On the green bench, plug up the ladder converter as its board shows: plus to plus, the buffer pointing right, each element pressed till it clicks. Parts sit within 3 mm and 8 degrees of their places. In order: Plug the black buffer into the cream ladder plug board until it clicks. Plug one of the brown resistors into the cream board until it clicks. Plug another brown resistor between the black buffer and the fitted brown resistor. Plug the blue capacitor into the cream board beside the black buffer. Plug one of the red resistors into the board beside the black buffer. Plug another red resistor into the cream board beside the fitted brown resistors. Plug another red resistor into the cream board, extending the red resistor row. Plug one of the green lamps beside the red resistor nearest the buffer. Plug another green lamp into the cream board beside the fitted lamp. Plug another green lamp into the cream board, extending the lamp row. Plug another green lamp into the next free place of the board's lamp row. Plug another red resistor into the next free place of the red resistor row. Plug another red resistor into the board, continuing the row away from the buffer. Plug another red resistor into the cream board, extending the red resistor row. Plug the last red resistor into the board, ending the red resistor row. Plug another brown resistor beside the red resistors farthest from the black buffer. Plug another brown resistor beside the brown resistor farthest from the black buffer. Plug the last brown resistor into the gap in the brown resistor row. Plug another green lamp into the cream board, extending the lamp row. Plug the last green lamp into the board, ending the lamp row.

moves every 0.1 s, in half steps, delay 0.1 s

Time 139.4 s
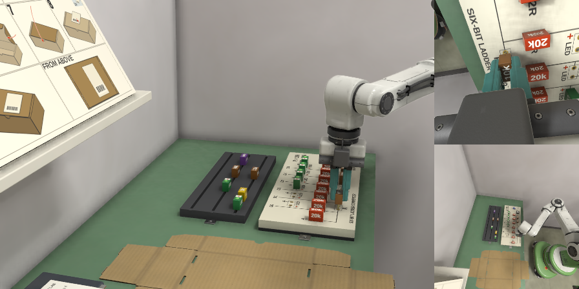C517 R565627551500600500403500526015e644558584

R500524500
R500526500
R500532500
R500526500
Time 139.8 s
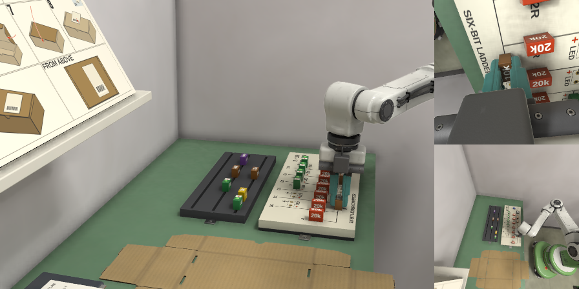C517 R565630551500600500403499526015e644560584

R500518500
R500508500e496496500
R500498500e497488501
R500496500e500496500
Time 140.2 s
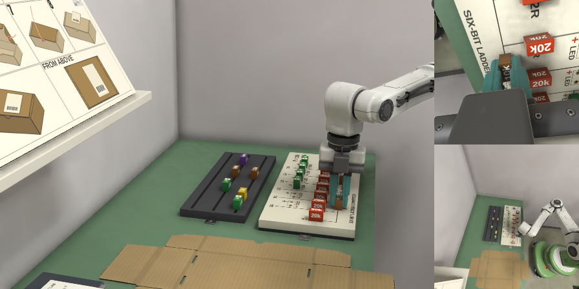C517 R565630551500600500403500526015e644559584

hold
hold
R500500500
hold
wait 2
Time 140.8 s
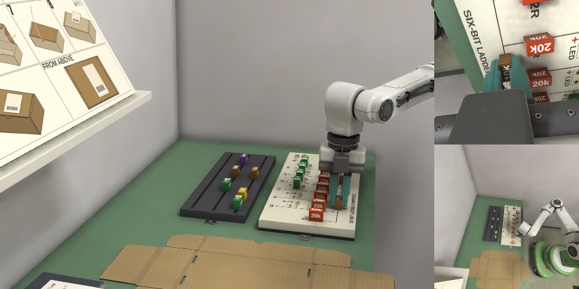C517 R565630551500600500403500526015e644559584

R500500500500500500514
hold
hold
hold
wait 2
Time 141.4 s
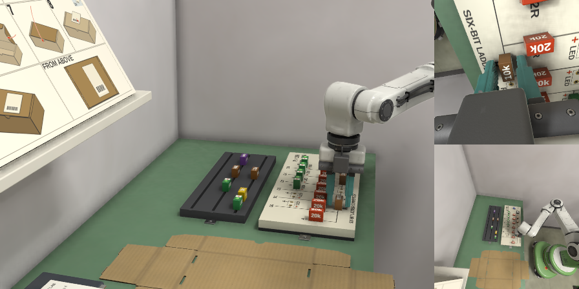C517 R565630551500600500403500526029e644559584

R500498500
R500484500
R500466500
R493462508
R483470520
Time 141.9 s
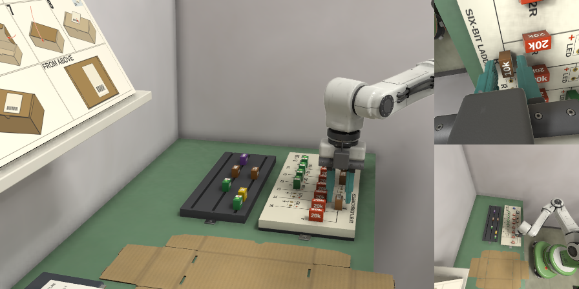C517 R565627551500600500403500526029e644557584

R465484542
R447494564
R433498579
R426498586500502500500
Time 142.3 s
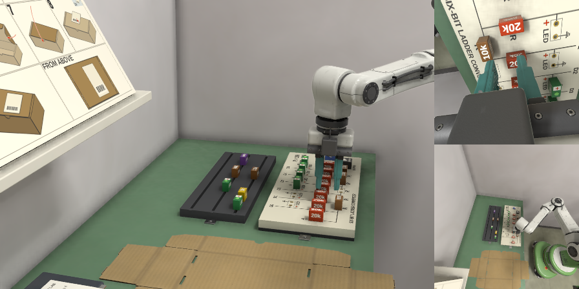C517 R558623559500600500403500526029e640554585

R423498592e440494499
R422500593e435496496
R421500592e430498492
R422500590
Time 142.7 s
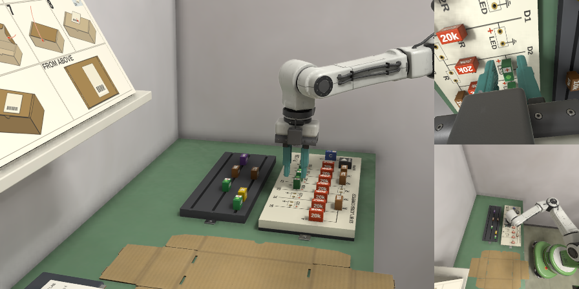C517 R542623578500600500404500527029e627554584

R426500586
R432498581
R449508560
R469518540
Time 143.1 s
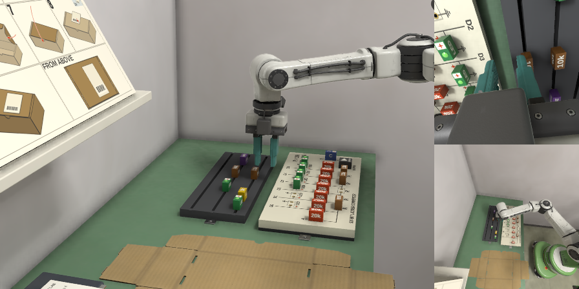C517 R526622597500600499404500527029e611555581

R486514519
R496506507
hold
R500500500
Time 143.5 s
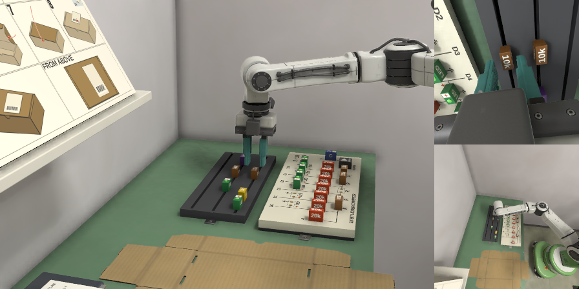C517 R522625602500600500404500527029e605557579

R500500500
R498514499
R499530497500498500500e497510498
R499532497
R500522500
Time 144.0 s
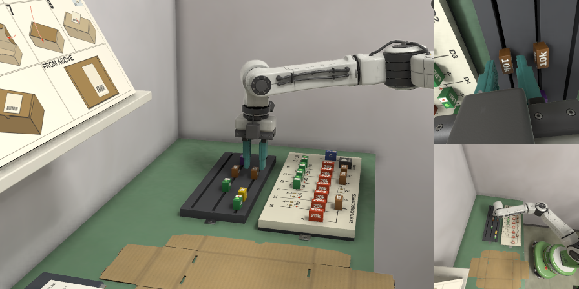C517 R522628602500600500404500526029e604558579

R502514501
hold
hold
R500498500500500500471
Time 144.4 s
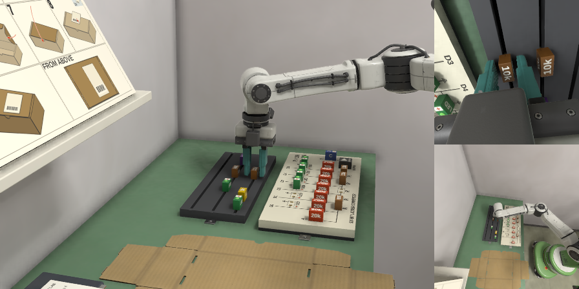C517 R522632602500600500403500526029e604560579

hold
hold
hold
hold
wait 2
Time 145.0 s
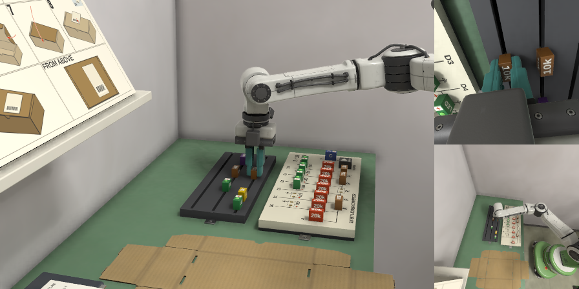C517 R522632602500600500403500526015e604560579

hold
R500478500
R501456498
R513442489
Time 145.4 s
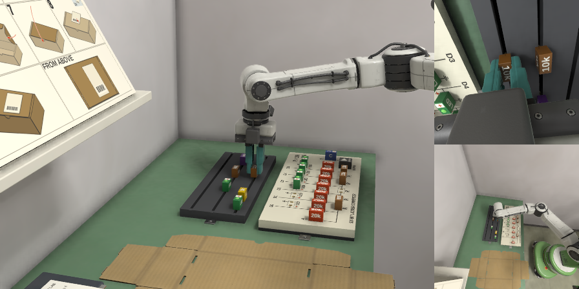C517 R522629602500600500403500526015e604559579

R528444477
R552456457
R575474438e584472523
R593488423e598478520
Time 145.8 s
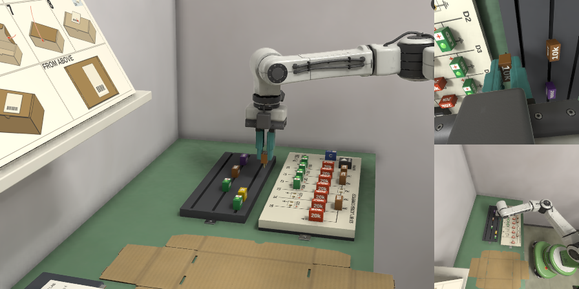C517 R530619595500600501403499526015e613554582

R602496417e604490514
R604502413e601496507
R604504413e595494502
R598508419
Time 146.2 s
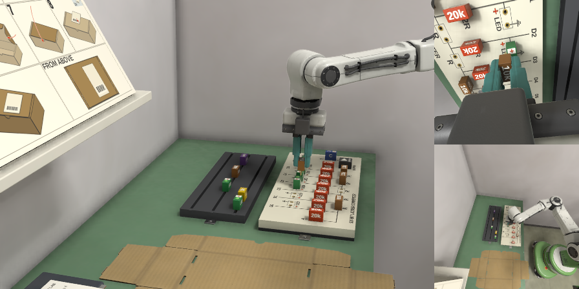C517 R551618578499600501403499526015e634550585

R587518429
R563530447
R540534466
R518524483
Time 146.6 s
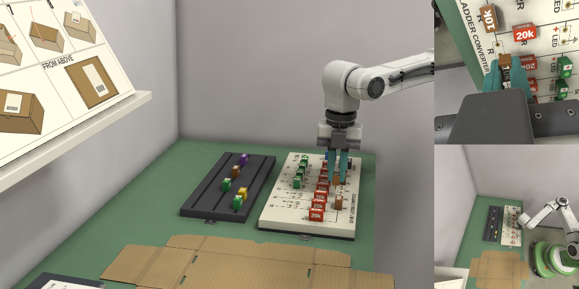C517 R567622564500600500403500526015e650552584

hold
hold
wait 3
R502500501
hold
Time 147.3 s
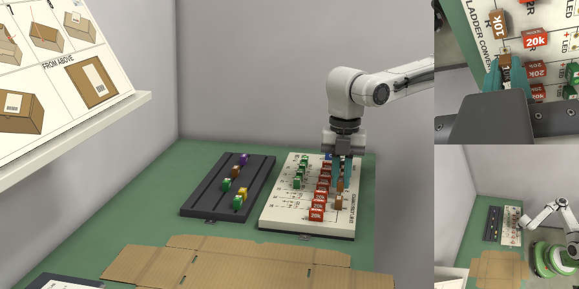C517 R568624563500600500403500526015e651554583

hold
hold
R500508500
R500518500
R498522499
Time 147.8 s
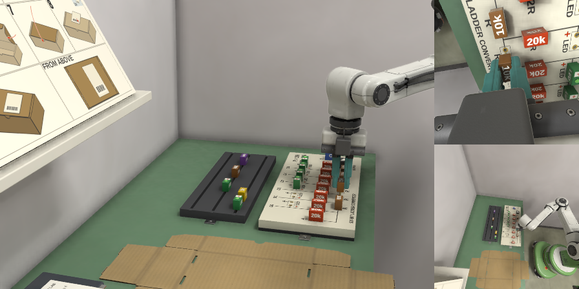C517 R569625563500600500403500526015e652555583

R498522499
R500524500
R500524500
R500528500
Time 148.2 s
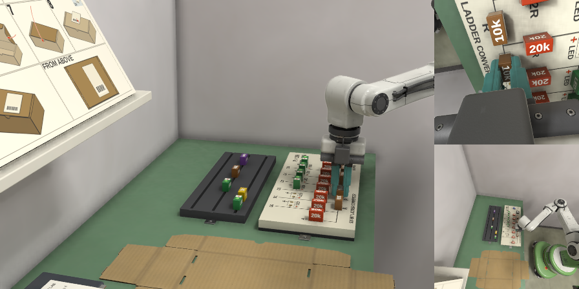C517 R568630563500600500403500526015e651558583

R500534500
R500528500
R500518500
R500508500e500500500
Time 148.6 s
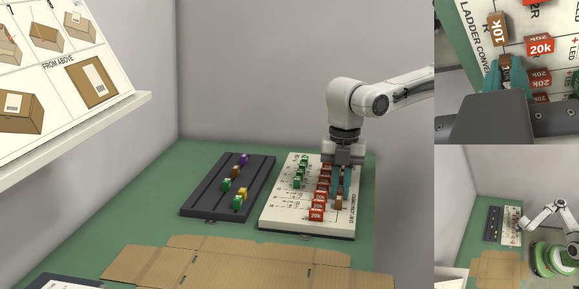C517 R569630563500600500403500526015e651559583

R500500500e497492501
R500498500
hold
hold
